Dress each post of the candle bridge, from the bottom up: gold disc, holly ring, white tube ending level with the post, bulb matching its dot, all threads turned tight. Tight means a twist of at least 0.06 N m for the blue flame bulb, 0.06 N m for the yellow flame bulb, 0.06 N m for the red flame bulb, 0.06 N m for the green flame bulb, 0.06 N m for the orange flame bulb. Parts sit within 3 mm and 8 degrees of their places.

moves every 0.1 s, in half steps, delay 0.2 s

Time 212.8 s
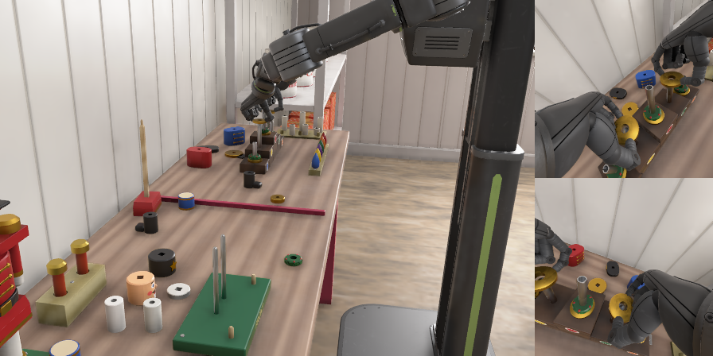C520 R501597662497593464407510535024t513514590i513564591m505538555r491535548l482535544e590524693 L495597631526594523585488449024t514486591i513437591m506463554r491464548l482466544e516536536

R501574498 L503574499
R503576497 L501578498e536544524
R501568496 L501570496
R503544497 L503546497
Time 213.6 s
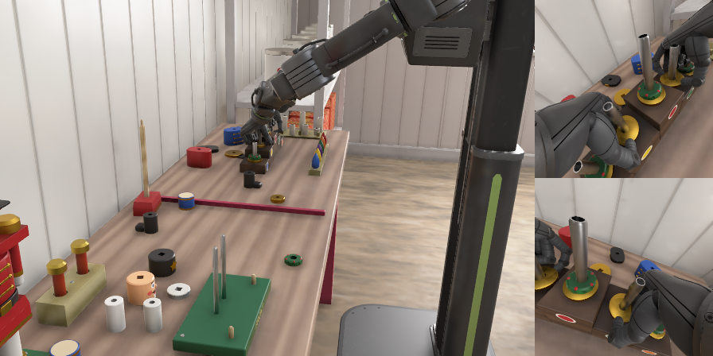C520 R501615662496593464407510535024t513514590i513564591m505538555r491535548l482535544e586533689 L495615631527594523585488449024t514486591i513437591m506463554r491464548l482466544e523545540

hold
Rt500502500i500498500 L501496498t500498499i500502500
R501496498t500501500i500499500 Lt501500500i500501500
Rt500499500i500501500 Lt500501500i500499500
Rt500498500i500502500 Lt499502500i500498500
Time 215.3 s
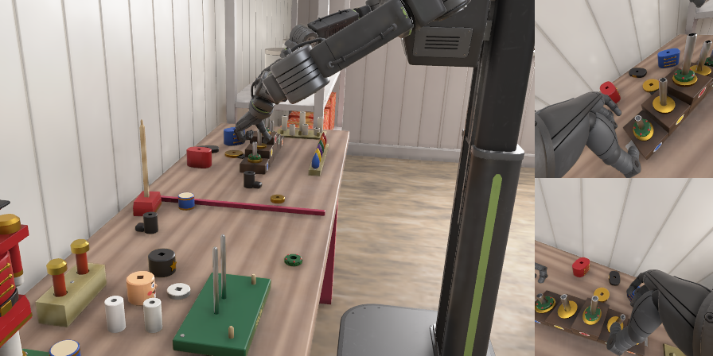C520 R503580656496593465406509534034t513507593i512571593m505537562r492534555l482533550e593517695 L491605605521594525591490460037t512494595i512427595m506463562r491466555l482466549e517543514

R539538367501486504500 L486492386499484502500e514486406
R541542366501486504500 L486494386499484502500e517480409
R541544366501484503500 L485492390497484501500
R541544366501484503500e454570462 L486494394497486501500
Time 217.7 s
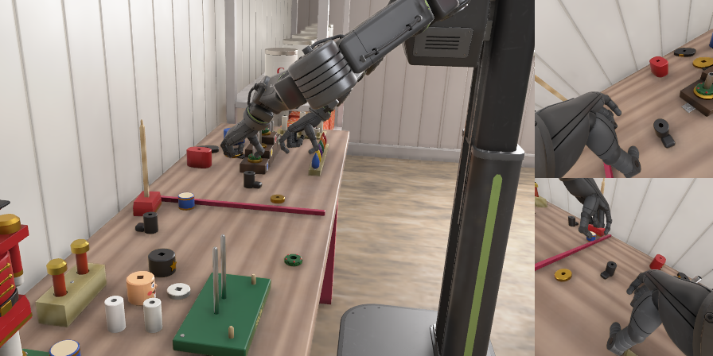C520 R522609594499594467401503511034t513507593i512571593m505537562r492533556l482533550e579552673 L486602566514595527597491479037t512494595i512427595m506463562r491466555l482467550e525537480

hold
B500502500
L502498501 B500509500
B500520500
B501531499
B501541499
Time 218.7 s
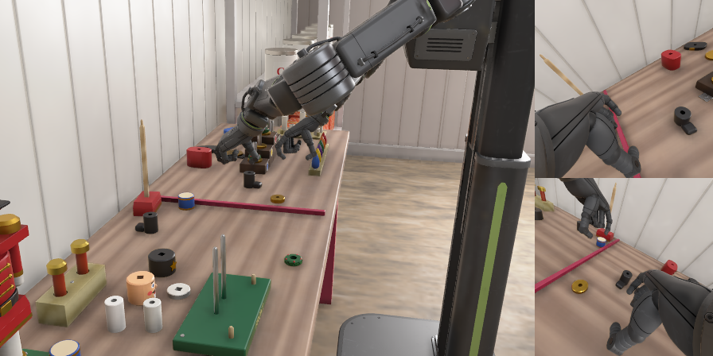C520 R519609578499594467401503512034t513507593i512571593m505537562r492533556l482533550e576552657 L483603550514595527597491479037t512494595i512427595m506463562r491466555l482467550e521537464

B501570499
B501571499
B501570499
B501566499
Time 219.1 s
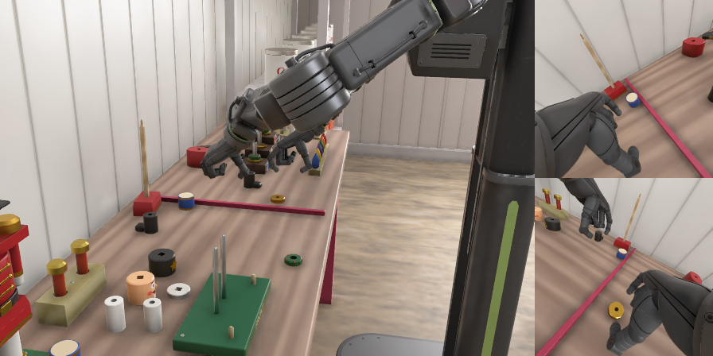C520 R513609548499594467401503512034t513507593i512571593m505537562r492533556l482533550e569552623 L476602521515595527597491478037t512494595i512427595m506463562r491466555l482467550e514537430

B501562499
B501556500
B500548500
B500539499
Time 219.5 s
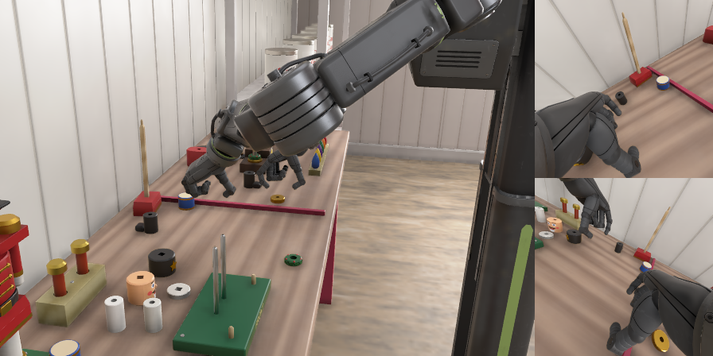C520 R507609522498594467401503512034t513507593i512571593m505537562r492533556l482533550e564552598 L471602494515595527597491478037t512494595i512427595m506463562r491466555l482467550e508537405

B500530499
B501519500
hold
hold
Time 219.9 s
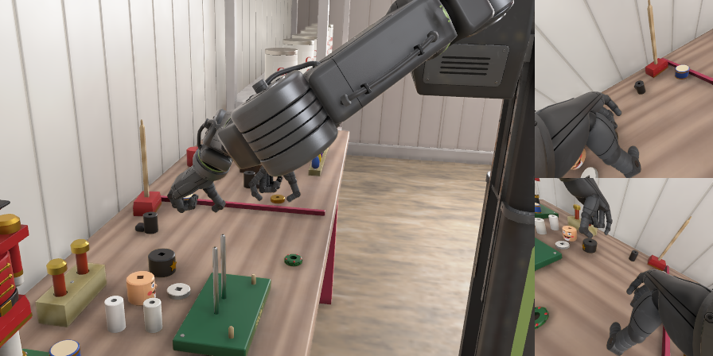C520 R504609507498594467401503512034t513507593i512571593m505537562r492533556l482533550e562552586 L468602480515595527597491478037t512494595i512427595m506463562r491466555l482467550e505537393

hold
hold
hold
hold
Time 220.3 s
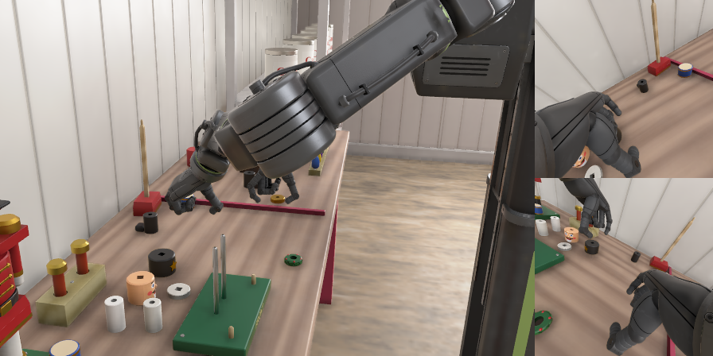C520 R504609507498594467401503512034t513507593i512571593m505537562r492533556l482533550e561552585 L468602480515595527597491478037t512494595i512427595m506463562r491466555l482467550e505537392

hold
hold
hold
R507504485t500502498 L499502479500498500500t500496496i500504496
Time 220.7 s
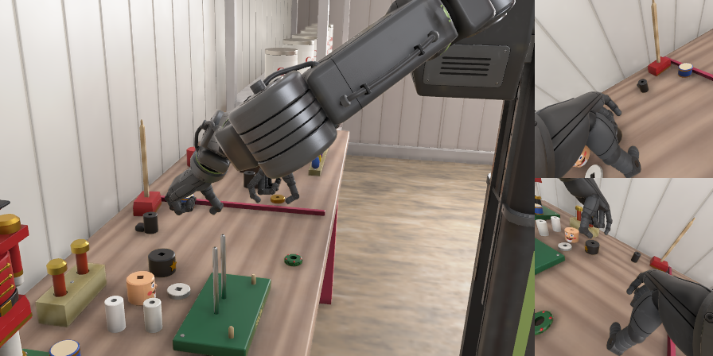C520 R504609507498594467401503512034t513507593i512571593m505537562r492533556l482533550e561552585 L467602479515595527597491478037t512494595i512427595m506463562r491466555l482467550e505537392

R513510466500496500500t500504499i501496500m500500499r500500499l500500499 L496504454499494502500t500497500i500503500
R522518440501494503500t500502498i500498498m500500501r500501500l501500500 L490510419499490502500t500499499i500502498
R527524418501490503500t500502500i500498500m500499500 L486512393499486502500t500499499
R533530405501490503500t500504499i500497499m500500498r500500498l500500498 L484516373499482502500t501496498i501503499m500500499r500500499l501500499
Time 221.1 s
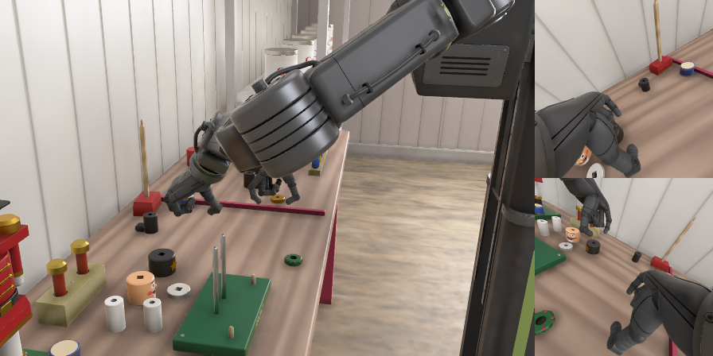C520 R505610504499594467401503511031t513510592i513569593m505537562r492534555l482533550e561555583 L467603475514595527598492480033t512492593i512430594m506463562r491466555l482467550e508537388

R535536398501488503500t500501500i500500499m499500500r500499500l499500500e485550428 L483516364499480502500t500498498i500501498m499500500r500500501l501500500e547470427
R535540400501488503500t500502500i500498499m500500499r500500499l500500499e488546427 L482518362499478504500t500499500i500501500r501500500e547468433
R531544411501490504500t500498500i500502499m500500502r500500501l500500501e491540430 L482518362497478503500t500497500i500503499m500500498r500500498l500499498e545466439
R523544434 L481518364497476503500t500501500i500500499m500500501r500501500l500499500e544470447
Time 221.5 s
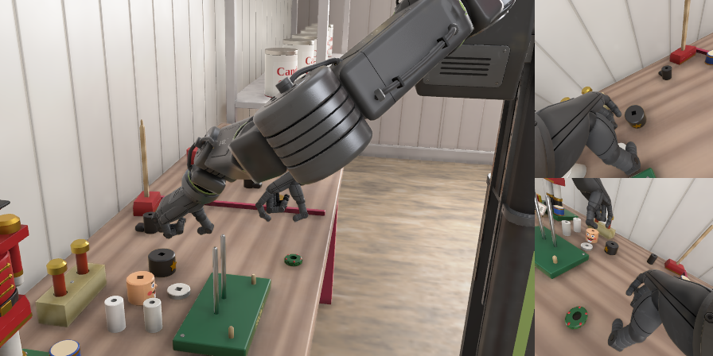C520 R510615489499595467400501506027t513512591i513567592m505537561r492533554l482533549e559563571 L464606455510595528599493490029t513489591i513432592m505463562r491466555l482467550e515532376

R516542457499496502500r500500501 L483516364497476503500t500498500i500503499m500500499r500500499l500500499
R509528480 L483516364497476503500t500502499i500498500m500500501r500500501l500500501
L483516364497476503500m500500501
L483516364497476503500r500500501l500500501
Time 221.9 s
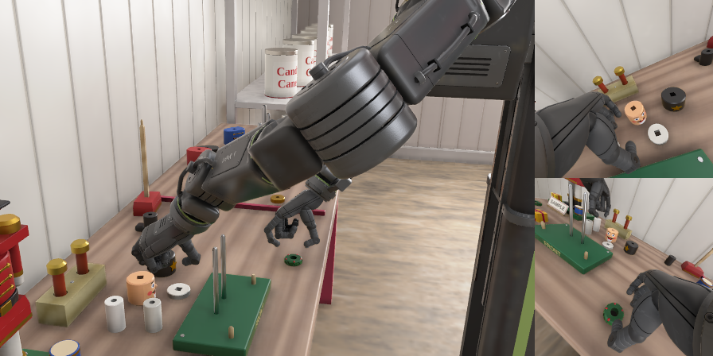C520 R513622479499595468400500502029t513511591i513569591m505537562r492534555l482533550e559567564 L461608435505596528600494501028t513489592i513433591m505463562r492467555l482467549e521528370

L483516364499474504500
L483518364499474504500
L481518364499476504500
L481516364497476503500
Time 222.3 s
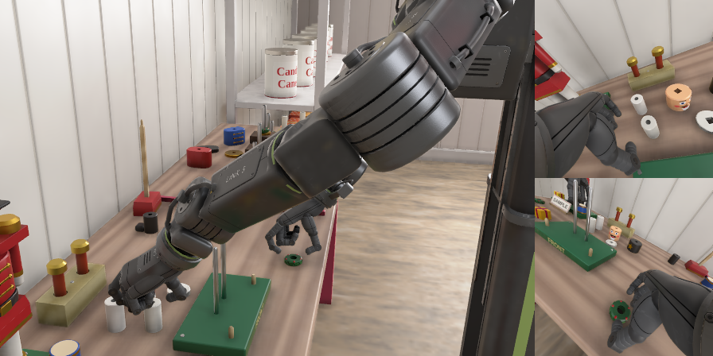C520 R514624478499595468400500501030t513510591i513569591m505537563r492534555l482533550e559568563 L458612410499596527598496517030t513490591i513431592m505463563r492466555l482467550e529524363

L482516362497478503500
L483514364497478503500e501494496
L483518364497478503500
L482520368497480503500
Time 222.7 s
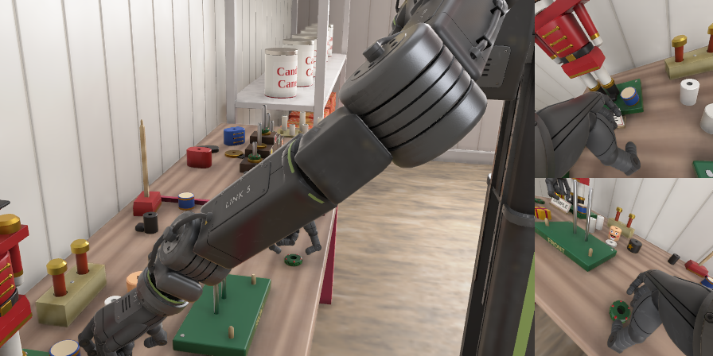C520 R514624478499595468400500501030t513510591i513569591m505537563r492534555l482533550e559568563 L455615390495596526596497528030t513490591i513431592m505463563r492466555l482467550e531523361

L483528377497482503500
L487534403497486503500
L491536436
L496526467
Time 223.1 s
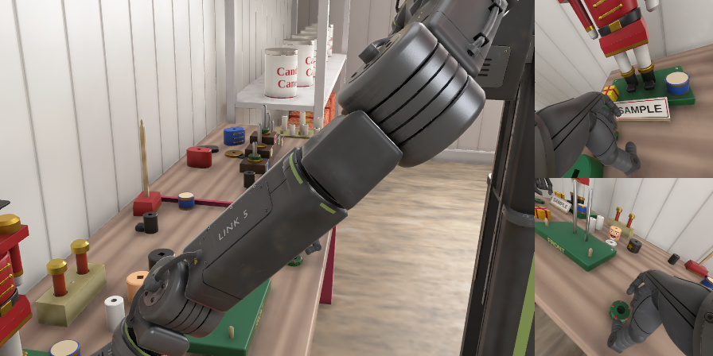C520 R514624478499595468400500501030t513510591i513569591m505537563r492534555l482533550e559568563 L452619366490596525592499540030t513490591i513431592m505463563r492466555l482467550e530524363

hold
hold
hold
hold
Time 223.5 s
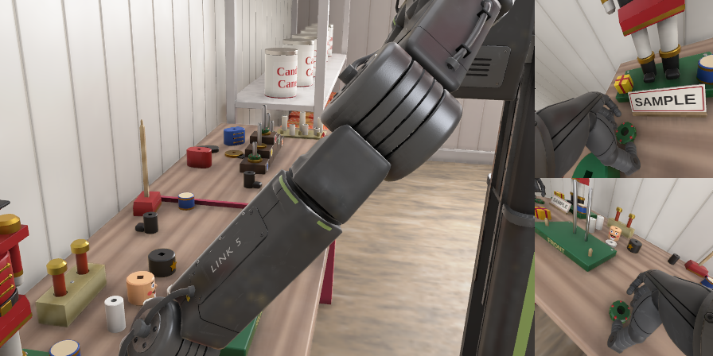C520 R514624478499595468400500501030t513510591i513569591m505537563r492534555l482533550e559568563 L451624359489597524591500542030t513490591i513431592m505463563r492466555l482467550e528527365

hold
hold
L503498503
hold
L503498503
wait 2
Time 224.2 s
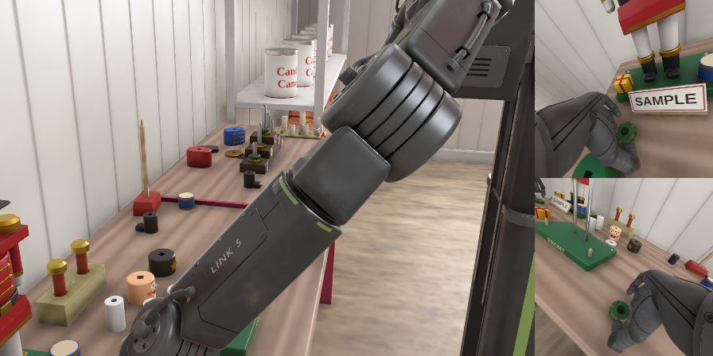C520 R514624478499595468400500501030t513510591i513569591m505537563r492534555l482533550e559568563 L451624359489597523591500542030t513490591i513431592m505463563r492466555l482467550e528527365

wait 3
R502512501 L501512498
R502524501 L500524494500498500500
R502530501 L500528494
R502524501 L501522496
L502512501500500500500
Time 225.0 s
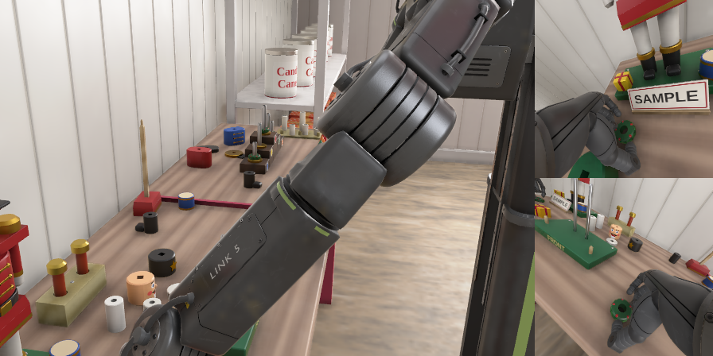C520 R514626478499595468400500501030t513510591i513569591m505537563r492534555l482533550e560568563 L451626359489597523590500543030t513490591i513431592m505463563r492466555l482467550e527529366

hold
Rt499499500
hold
hold
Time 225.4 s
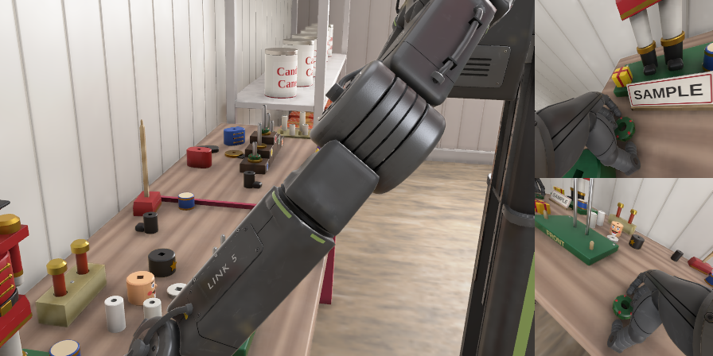C520 R514628477500595468400500501030t512510591i513569591m505537563r492534555l482533550e560569562 L451628358489597523590500543030t513490591i513431592m505463563r492466555l482467550e526531368

Rt501506499i501495500 Lt500495500i500505500
R501502503t501503499 L502500501
Rt501504499i500495500 Li501505500
Rt500503500i500495500 Lt501496500i501505500
Rt500503500i500495500 Li501505500
Ri500495500 Li500505500
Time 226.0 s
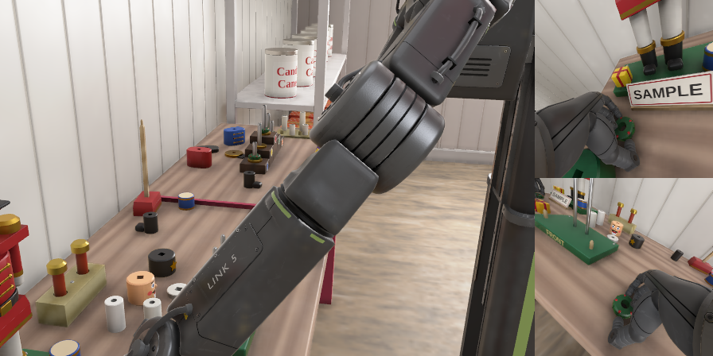C520 R514628478499595468400500501023t513514590i513564591m505537563r492534555l482533550e561569562 L451628358489597523590500543024t513486591i514436592m505463563r492466555l482467550e526532368

Ri501495500 Lt500498500i500505500
Rt500499500i500499500 Lt499502500i500501500
Rt500502500i500498499m500500498r500500499l501500499 Lt500499499i501503498m500500498r500499498l500500499
Ri500498499m500500497r500500497l501500498 Lt500498499m500500497r500500497l500500498
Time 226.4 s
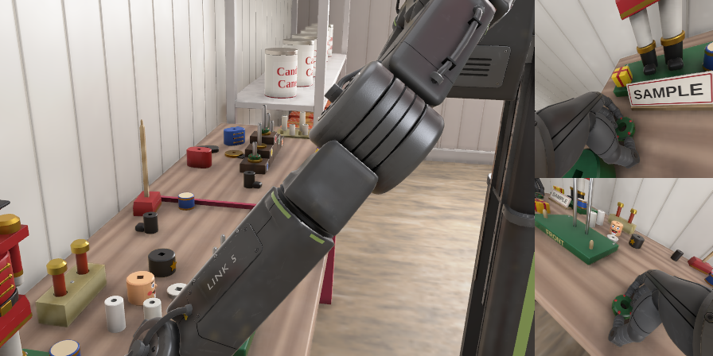C520 R514628478499595468400500501019t513516590i514559592m505537563r492534555l482533550e561569562 L450629358489597523590500543019t514484591i514441592m505463563r492466555l482467550e526532368

Rt501505499i501495499 Lt500495499i500505499l501500498
Rm500500497l500500498 Lm500500497r500500498l501500498
Rt500504499m500500497r500500498l500500498 L503498503m500500497r500500498l501500498
Ri501495498r500500498 Lr500500498
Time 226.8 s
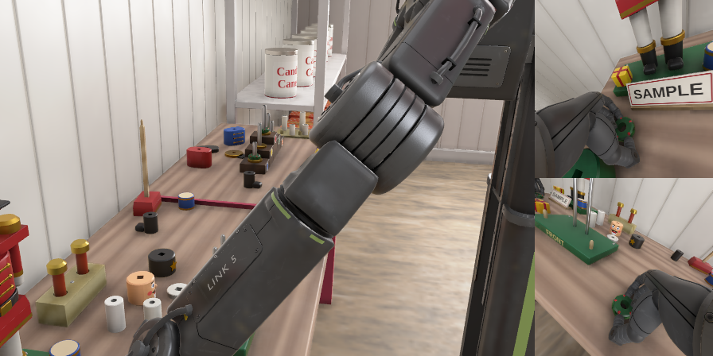C520 R514628478499595468400500501018t514517590i514559591m505537560r492534553l482533548e561569562 L450629358489597523590500543018t514483590i514441591m505463560r492466553l482467548e526532368

Rm500500497r500500498l501500498 Li501505498m500500497r500500498l500500498
hold
R502498501m500500498r500501498l500501498
R502494501 Lm500499498r500499499l500499499
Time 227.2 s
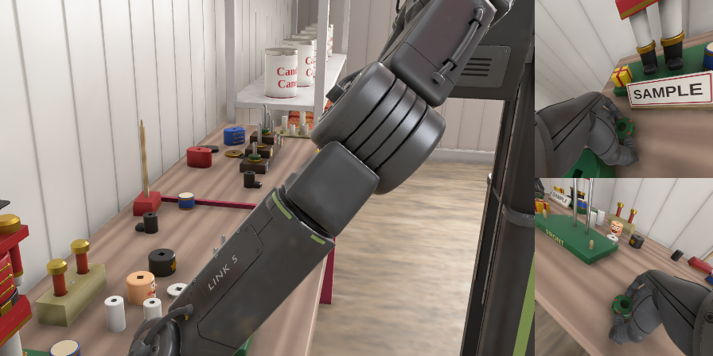C520 R514628478499595468400500501017t514518591i514559591m505537556r492533551l483533546e561569562 L451629358489597523590500543018t514482591i514441592m505463556r492466550l482467546e526532368

R502490501 L502496501
R502482501 L502494501
R502474501m500501499r499501499l500501499 L502488501r499499499l500499499
R502468501 L503480503
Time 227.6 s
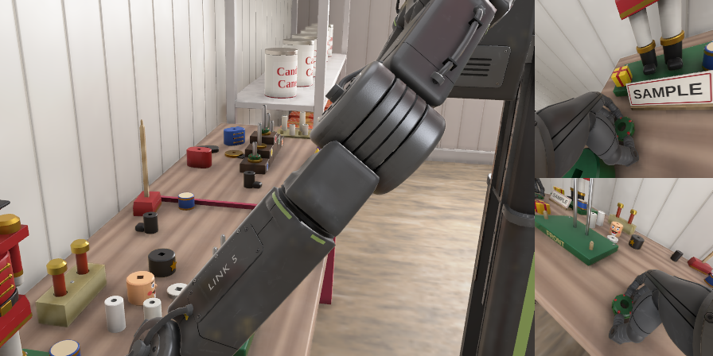C520 R514627478499595468400500501017t514518591i514559591m505537555r492534549l482534544e560569562 L451628358489597523590500543018t514482591i514441592m505462554r492465549l482466545e526532368

R502470501 L503472503
L502466501
L502470501
hold
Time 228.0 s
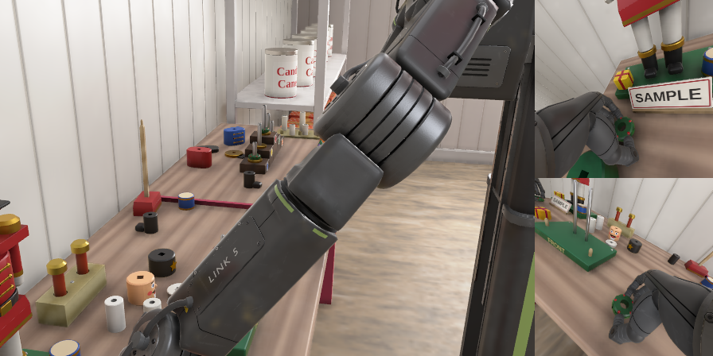C520 R514623477499595468400500501018t514518591i514559591m505538554r491535548l482535543e560568563 L451625358489597523590500543018t514482591i514441592m505462554r491465549l482465544e527528366

hold
hold
hold
R494494513 L505492523500502500500
R488488525e489484522 L507484549500504500500
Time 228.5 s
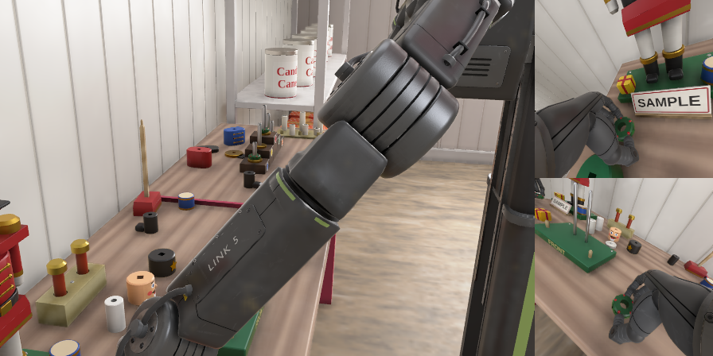C520 R514623477499595468400500501018t514518591i514559591m505538554r491535548l482535543e560568563 L450623358489597523590500543018t514482591i514441592m505462554r491465549l482465544e527526365

R474478546e484474537 L508474585500506500500
R465472562e484464549 L510464612500510500500
R455466574e485458558 L510460631500512500500
R451464581e487452561 L509456640502514501500
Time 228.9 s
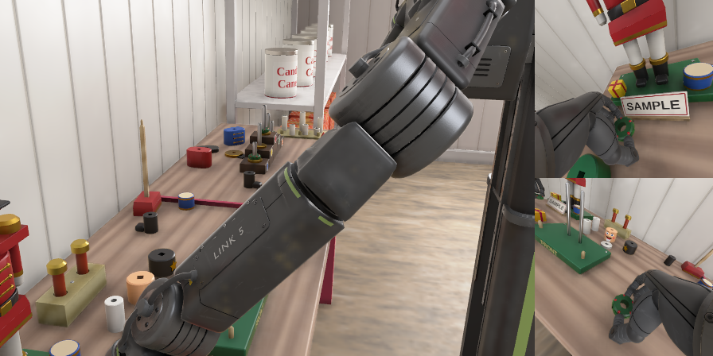C520 R511621482499595468400500501018t514518591i514559591m505538554r491535548l482535543e559566566 L451621367490597524591499541018t514482591i514441592m505462554r491465549l482465544e529526363

R449460585e489448561 L511458642502514501500
R448460588500502500500e491444560 L511458642502516501500
R448460588e492444558 L513458643500516500500
R448460588e493442554 L511458642500516500500
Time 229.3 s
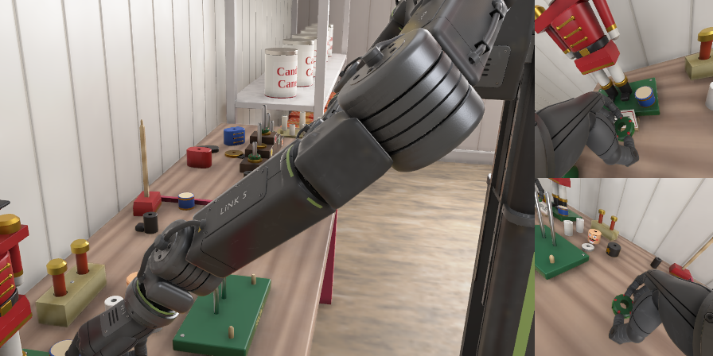C520 R502614496499595468400500502018t514518591i514559591m505538554r491535548l482535543e556556578 L452613392492597525594500533018t514482591i514441592m505462554r491465549l482465544e531524362

R448460588e494442551 L511458642500516500500
R449460586e497442547 L511458642502516501500
R452462583e497446541 L511458642502516501500e460518533
R454466576e497450535 L513458641503518499500e454520538
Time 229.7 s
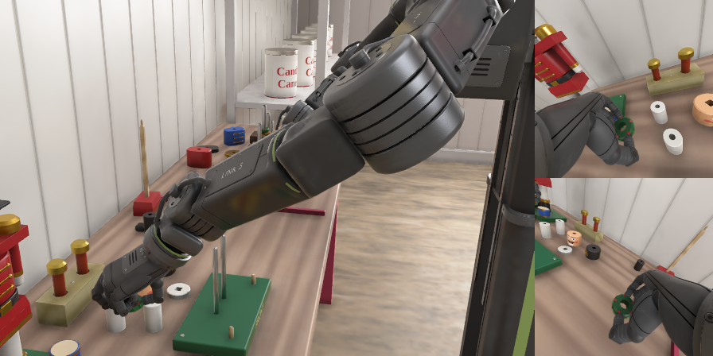C520 R493608511499595467400500502018t514518591i514559591m505538554r491535548l482535543e555547587 L453607415494597525597500525018t514482591i514441592m505462554r491465549l482465544e527526365

R463472562500502500500 L513458643501518498500e450520545
R474478546 L511458642501516498500
R486486525 L511458642500516500500
L511458640502516501500
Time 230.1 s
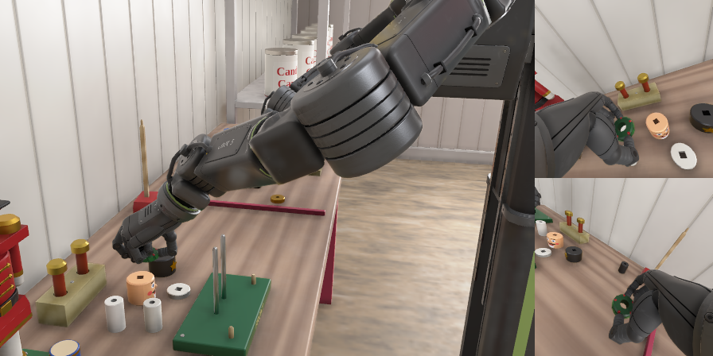C520 R486603521499595467400500503018t514518591i514559591m505538554r491535548l482535543e555540592 L455600438497597526599499515018t514482591i514441592m505462554r491465549l482465544e519530372

L511458640502516501500
R502498501 L511458640502514501500e442522582
L511458640500514500500e441518590
L511460634500512500500e445512593
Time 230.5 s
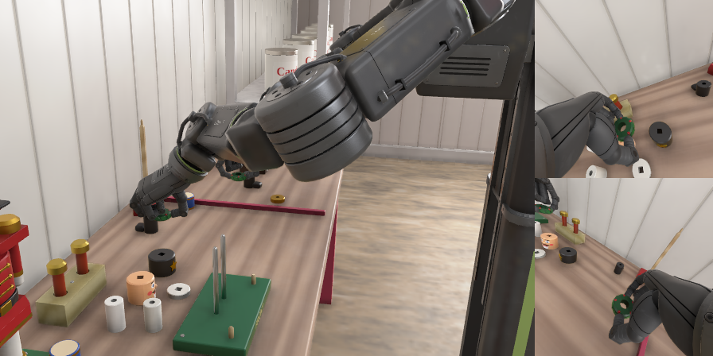C520 R485602523499595468400500503018t514518591i514559591m505538554r491535548l482535543e555539593 L456593461499596526600499507018t514482591i514441592m505462554r491465549l482465544e510535383

L510466612500510500500
L508474585502508501500
L505484550
L503492522
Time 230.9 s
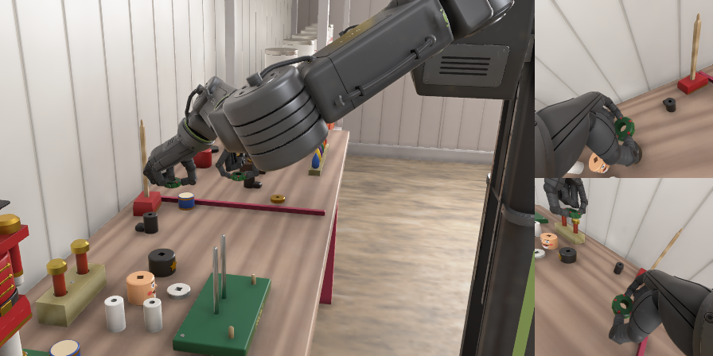C520 R485602523499595467400500503018t514518591i514559591m505538554r491535548l482535543e555539593 L457588481501597526600499500018t514482591i514441592m505462554r491465549l482465544e502536397

hold
L502498501500500500500
hold
hold
B500498500
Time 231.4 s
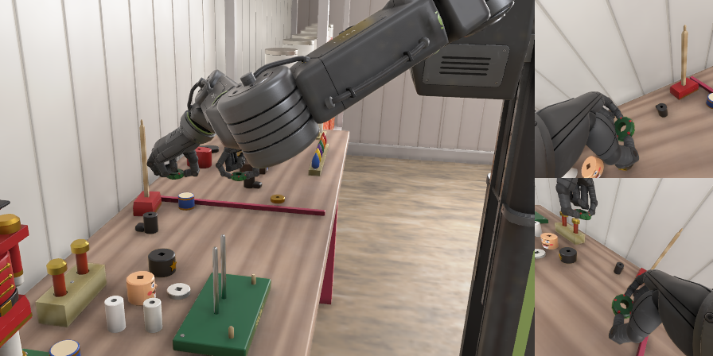C520 R485602523499595468400500503018t514518591i514559591m505538554r491535548l482535543e555539593 L457587484501596527600499499018t514482591i514441592m505462554r491465549l482465544e501537399

B499491500
L503498499 B497482500
B495472500
B494462500
